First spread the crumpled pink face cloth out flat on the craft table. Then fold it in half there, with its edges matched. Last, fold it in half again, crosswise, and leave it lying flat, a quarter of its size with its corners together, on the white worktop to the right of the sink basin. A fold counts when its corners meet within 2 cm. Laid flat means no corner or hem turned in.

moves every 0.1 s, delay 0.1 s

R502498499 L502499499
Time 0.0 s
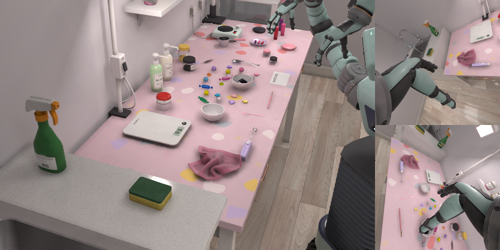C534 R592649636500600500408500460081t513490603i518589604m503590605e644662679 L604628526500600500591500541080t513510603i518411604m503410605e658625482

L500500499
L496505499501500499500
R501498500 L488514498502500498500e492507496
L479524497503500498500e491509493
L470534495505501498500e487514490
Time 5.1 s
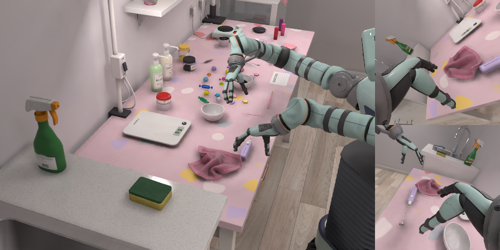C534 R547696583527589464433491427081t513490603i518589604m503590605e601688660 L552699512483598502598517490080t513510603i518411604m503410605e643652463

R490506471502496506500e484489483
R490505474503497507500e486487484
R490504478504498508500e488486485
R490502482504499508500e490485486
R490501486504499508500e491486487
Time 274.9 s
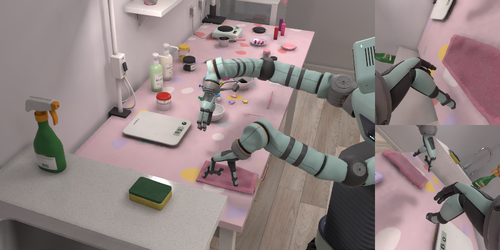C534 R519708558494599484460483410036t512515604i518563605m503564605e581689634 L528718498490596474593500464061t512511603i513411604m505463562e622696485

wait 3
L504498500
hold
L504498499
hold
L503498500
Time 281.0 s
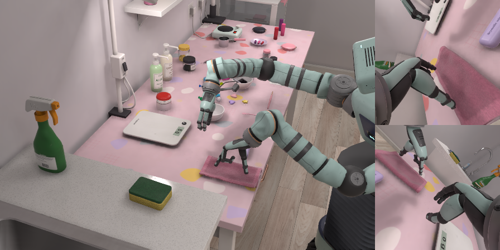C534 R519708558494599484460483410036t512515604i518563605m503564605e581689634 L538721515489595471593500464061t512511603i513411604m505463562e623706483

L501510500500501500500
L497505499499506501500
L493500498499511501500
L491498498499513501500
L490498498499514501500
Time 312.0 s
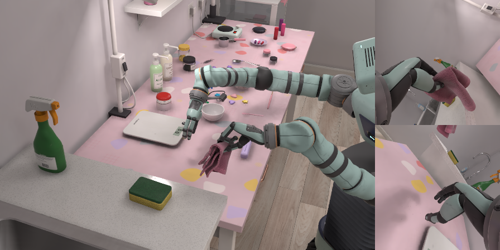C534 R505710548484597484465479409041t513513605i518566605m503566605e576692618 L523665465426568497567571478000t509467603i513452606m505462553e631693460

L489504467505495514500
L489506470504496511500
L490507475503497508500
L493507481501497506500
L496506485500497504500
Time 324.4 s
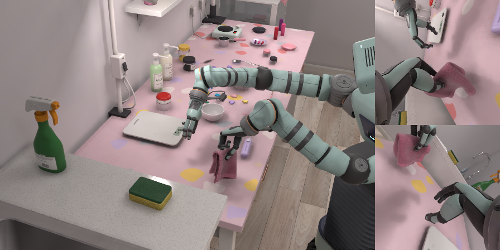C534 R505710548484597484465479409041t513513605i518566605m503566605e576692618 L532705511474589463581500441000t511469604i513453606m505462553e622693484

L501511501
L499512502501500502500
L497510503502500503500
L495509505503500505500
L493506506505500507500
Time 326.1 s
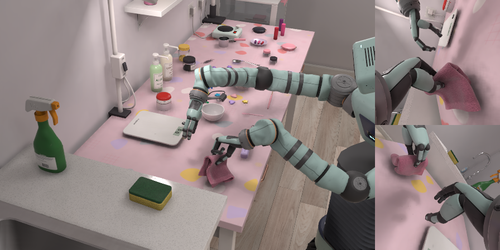C534 R505710548484597484465479409041t513513605i518566605m503566605e576692618 L526714516452585478578529444000t511468604i513453606m505462553e624706479

L501498500510501513500
L502499500510500513500
L502500500509500513500
L501500500509500512500
L501499500508500511500i506528485
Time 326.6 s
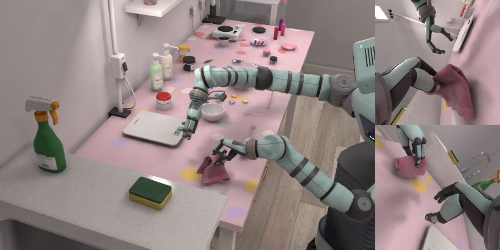C534 R505710548484597484465479409041t513513605i518566605m503566605e576692618 L525713517432573493567557452000t510468604i513453606m505462553e629718473

L502499500506500509500
L502499500504501505500
hold
hold
hold
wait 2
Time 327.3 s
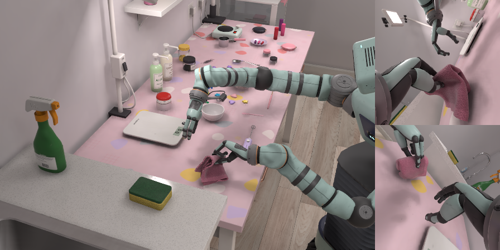C534 R505710548484597484465479409041t513513605i518566605m503566605e576692618 L524714517425566499560567456000t510467604i513452606m505462553e631725473

L501498500
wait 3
L504498498499506500500
L506498496498512499500
L506498494498514498500e501472474
L506498493498515498500
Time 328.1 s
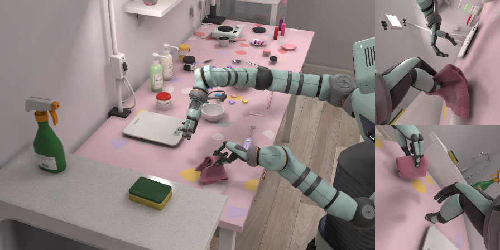C534 R505710548484597484465479409041t513513605i518566605m503566605e576692618 L525714517426567504557565450000t510467604i513452606m505462553e632722469

L506499493498514497500
L505499492497513497500
L505498492496513497500
L505499495496512497500
L505501497494508496500
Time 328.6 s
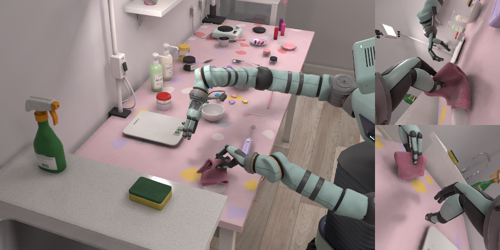C534 R505710548484597484465479409041t513513605i518566605m503566605e576692618 L527714513433572519544558432000t511467604i513452606m505462553e632708460

L504503499492503495500
L503501500
L503499500498500499500
hold
hold
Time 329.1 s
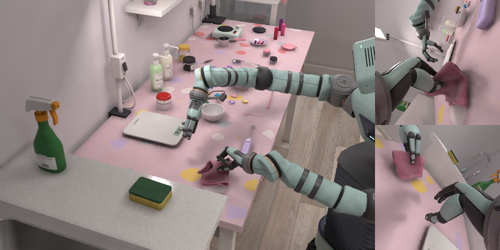C534 R505710548484597484465479409041t513513605i518566605m503566605e576692618 L528716512438577516543550425000t511468604i513452606m505462553e631706461

hold
hold
L503497501
hold
L503498501
hold
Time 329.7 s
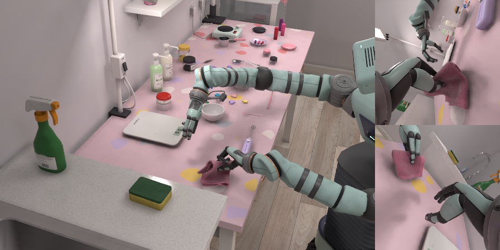C534 R505710548484597484465479409041t513513605i518566605m503566605e576692618 L528716512438577516543550425000t511468604i513452606m505462553e631705461

hold
hold
L502499499496498497500
L502500499492497495500
L503500500491496495500
L503501500491495494500
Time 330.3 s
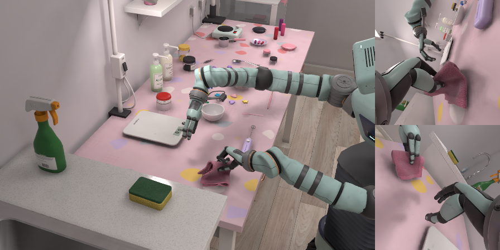C534 R505710548484597484465479409041t513513605i518566605m503566605e576692618 L528717512441580510547544423000t511468604i513452606m505462553e631702461

L503501499491495494500
L503501499491495494500e495485510
L503500499492495495500
L503500499493496496500
L502500499496498497500
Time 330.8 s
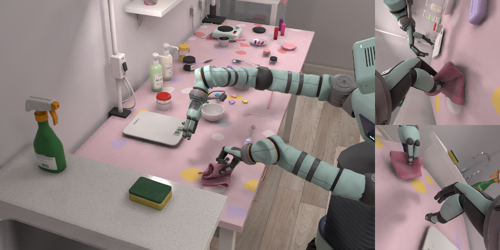C534 R505710548484597484465479409041t513513605i518566605m503566605e576691618 L529718511450586491558525423000t511468604i513453606m505462553e629694464

hold
hold
hold
L502496500501499506500
L502496501502498513500
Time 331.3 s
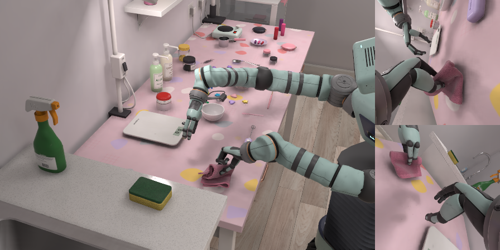C534 R505710548484597484465479409041t513513605i518566605m503566605e576691618 L529718511450585487560524423000t511468604i513453606m505462553e629693464

L502496502503499515500
L501496503504500515500
L500496504505501514500
L499496506506503512500
L497497509505505508500
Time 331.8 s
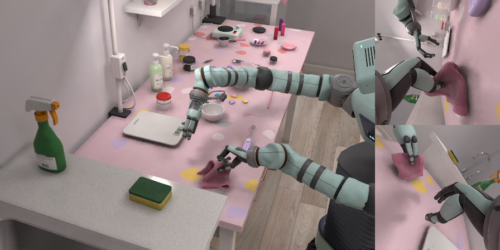C534 R505710548484597484465479409041t513513605i518566605m503566605e576692618 L527716513429570494550544426000t511468604i513453606m505462553e632701459

L495499509503506504500e496495507
L497498505501504502500
hold
hold
hold
L503499501
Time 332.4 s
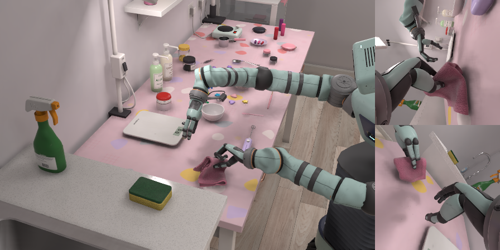C534 R505710548484597484465479409041t513513605i518566605m503566605e576692618 L525716516426567499544548424000t511468604i513453606m505462553e631699461

hold
L505500498500503498500
L507500491500506494500
L507499486499507492500
L508500488498508492500
L507501493499506494500
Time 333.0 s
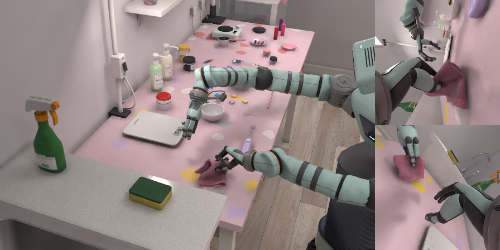C534 R505710548484597484465479409041t513513605i518566605m503566605e576692618 L527717512433574504542543420000t511468604i513453606m505462553e631696459

L505499498500503497500
L503498500
hold
hold
L506498503494500497500
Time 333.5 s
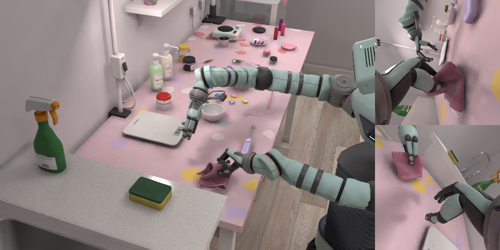C534 R505710548484597484465479409041t513513605i518566605m503566605e576692618 L528718511436577507540541418000t511468604i513453606m505462553e631697459

L509498506489501494500e496481509
L509496506488501493500
L510497506488500493500
L510500507487500493500
L511500508488500493500
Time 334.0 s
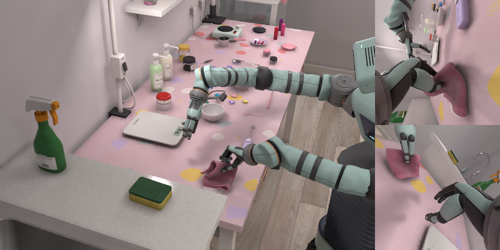C534 R505710548484597484465479409041t513513605i518566605m503566605e576692618 L532718513446583491543519412000t512468604i513453606m505462553e630685464

L512500507489500493500
L512502507490500494500
L512503508492500494500
L511502507494500495500
L508501504
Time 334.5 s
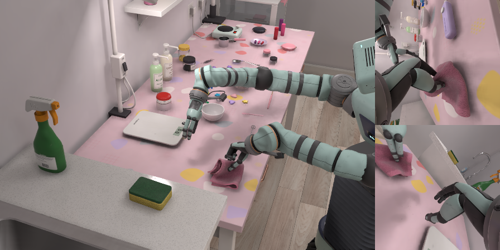C534 R505710548484597484465479409041t513513605i518566605m503566605e576692618 L538720517456586475544497410000t512468604i513453606m505462553e628680469

hold
hold
hold
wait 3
L501498499
hold
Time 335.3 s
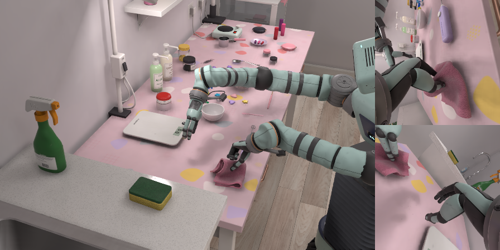C534 R505710548484597484465479409041t513513605i518566605m503566605e576692618 L538721518457587474544495410000t512468604i513453606m505462553e628680469

hold
hold
L496499498500499500500
L490500496501497499500
L489502495502497499500
L489503495502497500500
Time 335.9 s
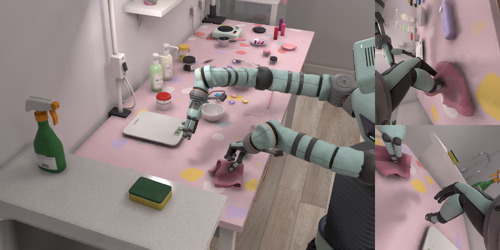C534 R505710548484597484465479409041t513513605i518566605m503566605e576692618 L535721517459587474546496411000t512469604i513453606m505462553e627682472

L489503495502498500500
L489503496502498500500
L490503497502498501500
L491502497
L496501497501499501500
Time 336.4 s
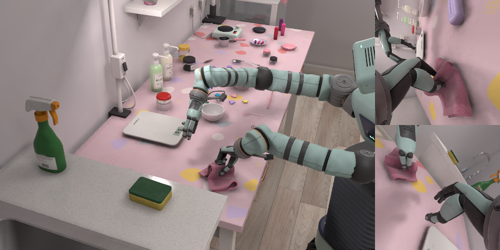C534 R505710548484597484465479409041t513513605i518566605m503566605e576691618 L529724515460588476549499413000t512468604i513453606m505462553e624686477

hold
L502498499
hold
hold
L504499500t504475488i506527486
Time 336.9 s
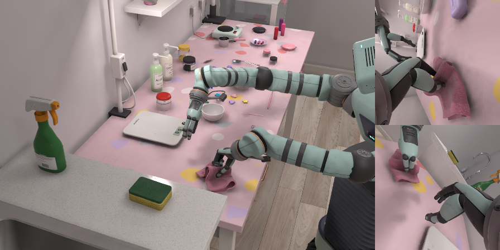C534 R505710548484597484465479409041t513513605i518566605m503566605e576691618 L527724514459588477550500413000t512468604i513453606m505462553e624687479

L505499501t502487495i503515494m500500502
L505500501t501513501i500488501m500500504
L505500501t501531501i499470500m500502507
L505500501t500534500i497466499m500501507
L504500501t500530497i498470496m500500505
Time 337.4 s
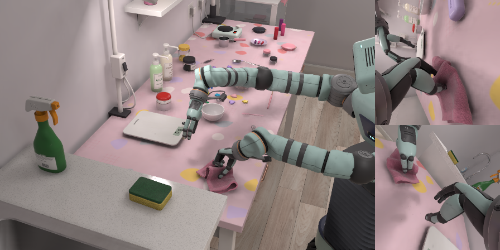C534 R505710548484597484465479409041t513513605i518566605m503566605e576691618 L528725515459588477550500413025t512487606i513435607m505464558e624687477

L504500501t501519496i499481495
L504499501t501501500i501501500
L505498500t501485502i501517503m500500498
L505498500t501480503i501522503m500500497
L505498501t501486501i501514501
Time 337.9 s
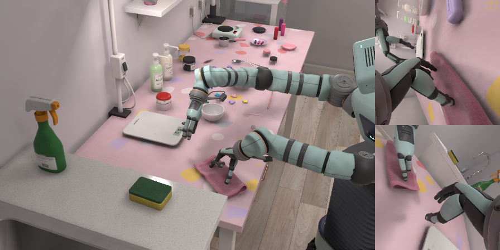C534 R505710548484597484465479409041t513513605i518566605m503566605e576692618 L529725515459588477550500413049t512503605i512420605m505463561e625686476

L504499501t501495500i501504500m500500497
L504499501t501500499i500499499
L504499501t501496499i500503499m500500497
L504499501t501497499i500502499
L505499501m500500499e499499502
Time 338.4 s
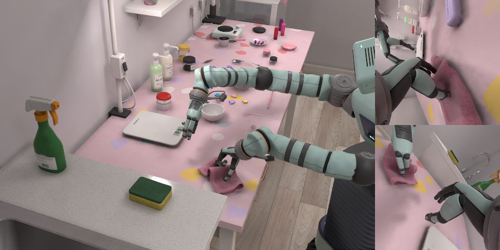C534 R505710548484597484465479409041t513513605i518566605m503566605e576692618 L530725516459588477550500413029t512490605i513434605m505463556e625686475

L505499501t500498500i500502500m500500502
L504498501
L503499500m500500503
hold
Lt501499500i500501500m500500502
Lm500500502
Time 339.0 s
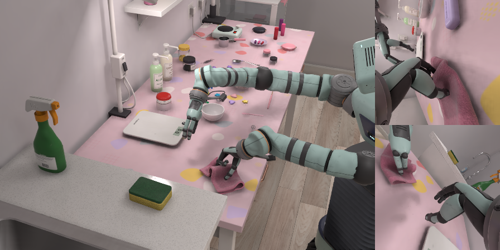C534 R505710548484597484465479409041t513513605i518566605m503566605e576691618 L531725516459588477550500413025t512487605i512436605m505463560e625684474

hold
Lt501505501i500495501
Lt501516501i500484501m500500501
Lt501522498i501480499m500500502
Lt501519497i501481497
Lt501514496i501486496
L502499500t501509497i501490496
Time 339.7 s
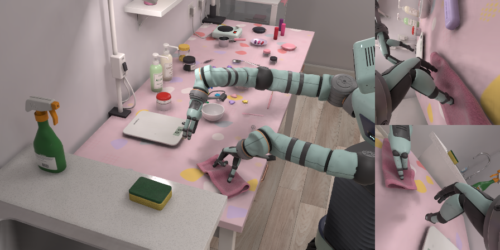C534 R505710548484597484465479409041t513513605i518566605m503566605e576692618 L531725516459588477550500413058t512509604i513413604m505463562e625684475

hold
hold
Lt501500500
Lt501498501i501497499
Lt500496502i500498499
hold
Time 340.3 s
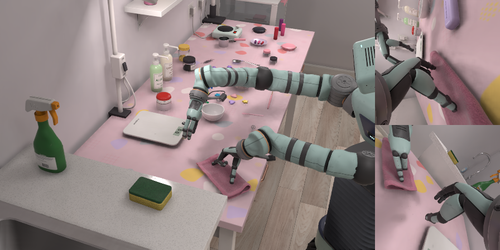C534 R505710548484597484465479409041t513513605i518566605m503566605e576691618 L531725516459588477550500413066t513515602i513409603m505463562e625684475

Lt500496501i500501500
Lt500497501i500502501
L502499500i500503502
L502500500
hold
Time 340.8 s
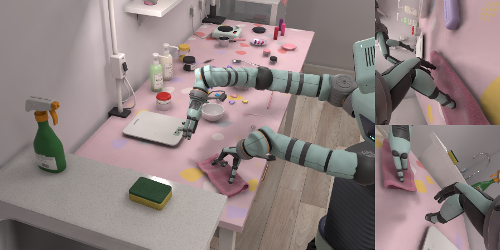C534 R505710548484597484465479409041t513513605i518566605m503566605e576691618 L531726517459588477550500413062t513511603i513409603m505463562e625684475

Li500502501
hold
Li500502501
Li500502501
L502499499i500502501
Lt501498501
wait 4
L500487498t500494501i500505501
L498474497
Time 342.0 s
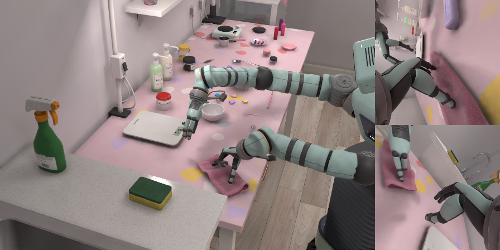C534 R505710548484597484465479409041t513513605i518566605m503566605e576691618 L531725516460588477550500413059t513510604i513412604m505463562e625685475

L497472497i500504501
L497477496i500503500
L499486497t500500501i500503501
Lt500492502i500512501m500500499
Lt500501500i500500499m499500500
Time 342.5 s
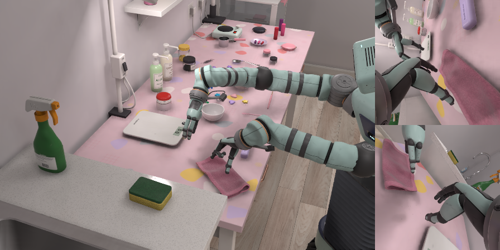C534 R505710548484597484465479409041t513513605i518566605m503566605e576691618 L529715515459588477550500413050t513504605i513419606m505463562e625681478

Lt500498501i500503501m500500499
Rt500505500i500497500m500497500 L502498499500499500500t500504499i500498500m500500501
R503498497501503499500t500507500i500495500m500495500 L502497496503493498500t500497499i500506500
R504499493502506497500i500495500m500495500 L502496493507486495500t500493499i500507499
R505499491503507496500t500501500m500498500 L503496490509482494500t500492499i500507499
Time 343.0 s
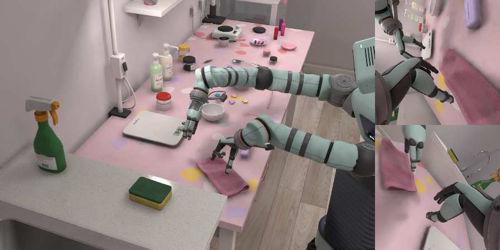C534 R506710547486598486460481410031t513519605i518562605m503562605e576691617 L529714513466591477559502419040t513499605i513428606m505463563e625680479

R506499490504508496500t500505499i500497500m500499500 L503496490510480493500t500492499i500509499
R506499490504509496500t500501500m500498500 L503496489510479493500t500490500i500512500
R505498491503509495500t500504499i500497499 L503496489510479493500t500490500i500505500
R505499490503508495500t500499500i500499500m500498500 L503496489510479493500t500490500i500505500
R505499490503508496500 L503496489510478493500t500499500i500503500m500500499e497497510
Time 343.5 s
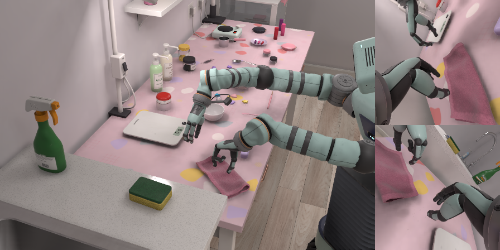C534 R508711542493600494445491417024t513522604i518558605m503559605e575687612 L530713508486598486586505450021t513485605i513438605m505463563e625678479

R505499490503509496500 L503496489510479493500t501496499i501510498m500500498
R505499490503509495500 L504496489510479493500t500497500i500501500m500500499
R505500489503508495500 L503499489511479494500t500496500i500502500
R506502487503508496500 L502500489511479495500t500492499i500506499m500500499
R505504486502509496500 L502502489512479496500t500499500i500499500m500500501
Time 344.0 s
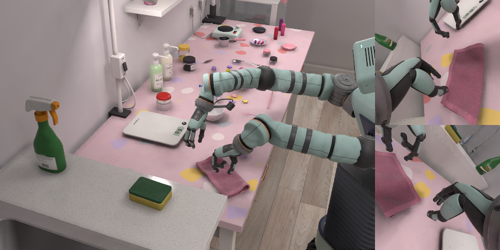C534 R510712536502600500432502427026t513520604i518558605m503559605e575685605 L530713502501600505599499490012t513479604i513445605m505463561e625676482

R505504485502509495500 L502503490512479497500
R505504485502509495500 L501504490512479497500i499495501
R505504485501509495500 L501504489512479497500
R505505486502508495500 L502505490511480497500
R506504487502508496500 L502505491510481497500
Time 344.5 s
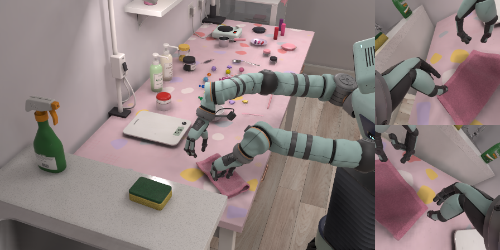C534 R512715528513599503421512440026t513520604i518558605m503559605e576684593 L529716497501596529595491529014t513480604i513442605m505463562e625678479

R505506489501507497500 L503506493509484498500
R504509492501505498500 L503508495507488499500e498505499
R504511495501503498500 L502510496505491499500e498506502
R503511497500502499500 L503510497503494499500
R502511498 L503512499
